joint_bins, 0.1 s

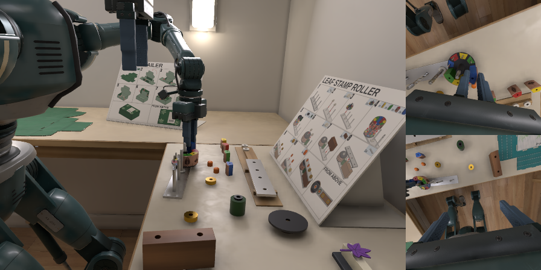R joints 125 46 -91 122 -57 97 -102, 317 -153 305, 0 0 -100, 0 -100 0, 110. L joints 106 36 -121 112 -86 66 37, 414 144 68, 1 -1 -100, 56 83 0, 17. Torso joints 339. Base. Camera 410 -676 328, 5 96 -28, 100 -4 3

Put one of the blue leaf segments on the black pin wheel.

128 128 128 128 128 128 128 255 127 128 128 127 128 128 119 34 128 128 128 128
